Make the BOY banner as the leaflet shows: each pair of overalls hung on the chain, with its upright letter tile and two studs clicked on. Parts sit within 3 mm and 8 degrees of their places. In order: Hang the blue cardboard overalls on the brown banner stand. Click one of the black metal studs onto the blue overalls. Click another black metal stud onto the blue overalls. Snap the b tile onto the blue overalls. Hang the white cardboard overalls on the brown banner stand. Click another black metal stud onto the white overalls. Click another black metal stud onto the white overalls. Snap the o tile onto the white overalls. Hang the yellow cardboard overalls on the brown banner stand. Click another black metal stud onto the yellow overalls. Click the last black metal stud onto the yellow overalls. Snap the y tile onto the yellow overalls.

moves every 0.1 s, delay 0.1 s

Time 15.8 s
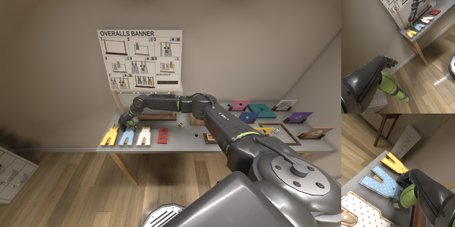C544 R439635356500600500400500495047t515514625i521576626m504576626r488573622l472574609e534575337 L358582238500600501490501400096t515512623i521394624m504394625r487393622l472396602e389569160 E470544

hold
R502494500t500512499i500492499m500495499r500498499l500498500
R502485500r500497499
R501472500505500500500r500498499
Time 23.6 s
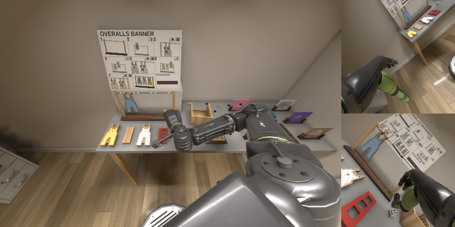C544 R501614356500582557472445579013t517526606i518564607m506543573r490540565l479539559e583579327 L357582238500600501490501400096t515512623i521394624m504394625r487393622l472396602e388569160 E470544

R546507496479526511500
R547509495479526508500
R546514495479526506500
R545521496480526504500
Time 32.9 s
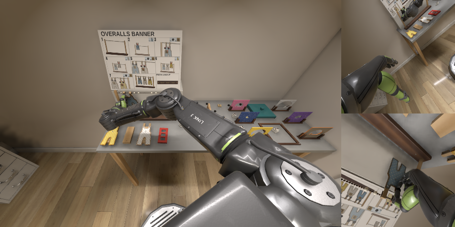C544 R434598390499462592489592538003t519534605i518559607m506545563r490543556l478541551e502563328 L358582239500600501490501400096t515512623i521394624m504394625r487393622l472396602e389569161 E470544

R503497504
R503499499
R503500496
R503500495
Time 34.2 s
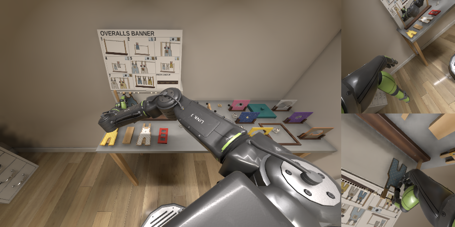C544 R435598387500462592489592538007t519531607i518560609m506545563r490543556l477541551e502563327 L358582238500600501490501400096t515512623i521394624m504394625r487393622l472396602e389569160 E470544

Rt499496499i499506499m500499507r500497503l502498503
Rt499500500m500498507r500498506l501498505
Ri500501500m500500506r500499504l500499503
R502499499497500500500i500499500m500500505l500500502
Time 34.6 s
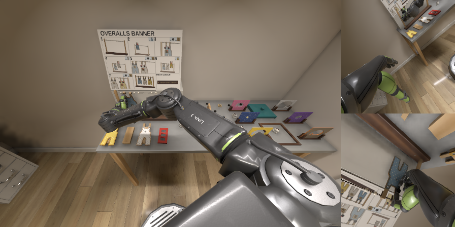C544 R435598387500461592489592538011t518528606i517566608m506543570r490540561l478539555e502563327 L358582238500600501490501400096t515512623i521394624m504394625r487393622l472396602e389569160 E470544

R502498496491500500500r500500502l501500502
R502496495487500500500
R501495494486500500500r500500502l500500502
R501496493488500500500r500500502l500500502
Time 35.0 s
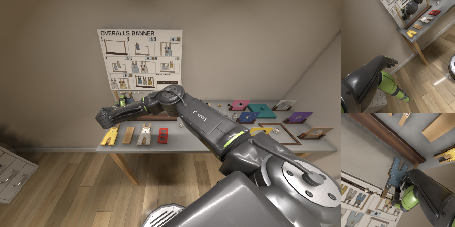C544 R435598386500475597489596525010t518529607i517565608m506543574r490540563l479539557e504561329 L358582238500600501490501400096t515512623i521394624m504394625r487393622l472396602e389569160 E470544

R501497492491500500500r500500502
R501499490494500500500r500500502l501500502
R502500488
R502499484499501501500t500498500i500502500
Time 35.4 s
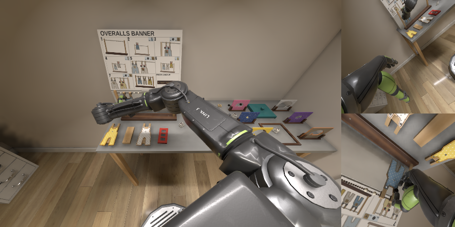C544 R435598381499487599490599512010t518529607i517565608m506543574r490540566l479539560e506558330 L358582238500600501490501400096t515512623i521394624m504394625r487393622l472396602e389569160 E470544

R503499480499500502500
R513500476496500505500
R531500475492500511500e533494517
R549500480488500516500
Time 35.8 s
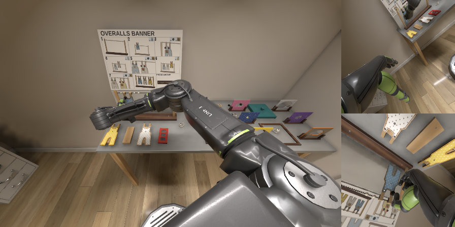C544 R439599372500492600484598508013t518527607i517567608m506543574r490540566l479539560e509558332 L358582238500600501490501400096t515512623i521394624m504394625r487393622l472396602e389569160 E470544

R562500489484501520500
R567501497482502523500
R567501502481504524500
R565501503481506525500
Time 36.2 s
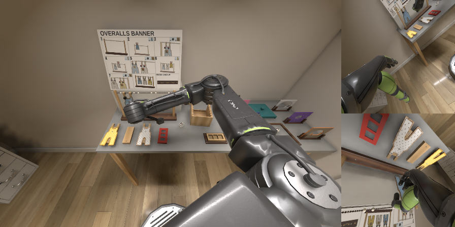C544 R464600368499516599454587485013t518527607i517567608m506543574r490540566l479539560e540557341 L358582238500600501490501400096t515512623i521394624m504394625r487393622l472396602e388569160 E470544

R564501503480508525500
R563501503479510525500e586500471
R563501504479513525500e580497462
R563502506479515525500e571495455
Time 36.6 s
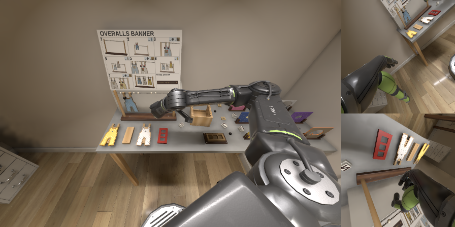C544 R495603370500549587419552472013t518527607i517567608m506543574r490540566l479539560e588559329 L358582238500600501490501400096t515512623i521394624m504394625r487393622l472396602e388569160 E470544

R562504508478516524500
R562504510478518522500
R561504512479520520500
R560506515479522518500
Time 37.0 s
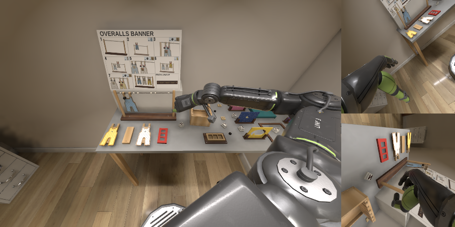C544 R519605373500572570403517482013t518527607i517567608m506543574r490540566l479539560e606557313 L357582238500600501490501400096t515512623i521394624m504394625r487393622l472396602e388569160 E470544

R559507518479523516500
R558509521479524514500
R557511524480524512500
R555513528480524510500
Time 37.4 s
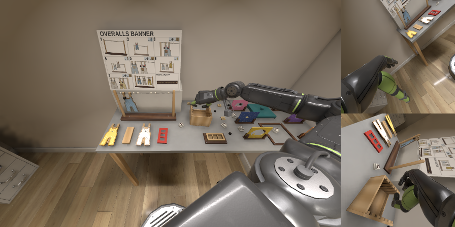C544 R545610380500590544402492517013t518527607i517567608m506543574r490540566l479539560e615554300 L357582238500600501490501400096t515512623i521394624m504394625r487393622l472396602e388569160 E470544

R554514533481524508500
R552518535482524506500
R549525535483522503500
R542533530485520501500
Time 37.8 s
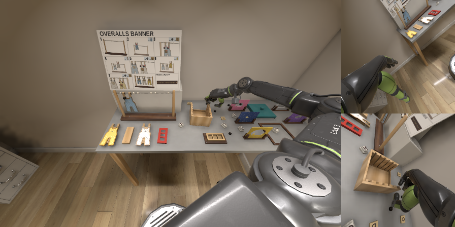C544 R569618393500599516416491553013t518527607i517567608m506543574r490540566l479539560e613555303 L357582238500600501490501400096t515512623i521394624m504394625r487393622l472396602e388569160 E470544

R530541522488517500500
R518541513492511500500e480511523
R506532504497505499500
R501519500
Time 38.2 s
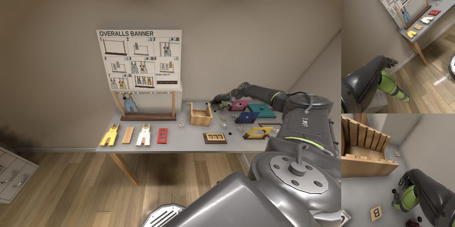C544 R581635401499600500429500570013t518527607i517567608m506543574r490540566l479539560e604561315 L357582238500600501490501400096t515512623i521394624m504394625r487393622l472396602e388569160 E470544

hold
R500500499
R500499500500500500500
hold
